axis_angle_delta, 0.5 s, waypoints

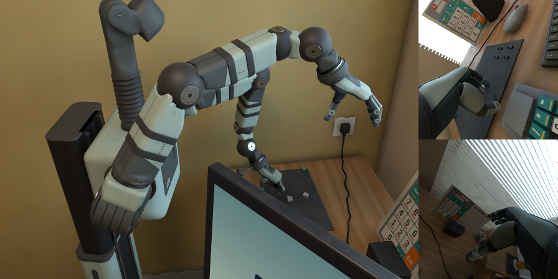R 562 15 565, 0 0 -100, 100 0 0, 81, tips 13 -10 103, 18 89 104, 3 90 105, -11 90 102. L 390 330 46, 1 -1 -100, -97 22 -1, 11, tips 15 -23 90, 14 -56 92, 6 -36 62, -8 -34 55. Base. Camera 402 -822 1065, -16 81 -56, 99 16 -6

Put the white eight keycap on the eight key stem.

right position: 0.0 0.0 0.0
left position: 6.7 1.5 -1.6; rotation: -0.01 -0.01 1.00 30.1; gripper: 1.1; thumb: 0.0 0.0 0.0; index: 0.1 0.0 0.0; middle: 0.0 0.0 0.0; ring: 0.0 0.0 0.0
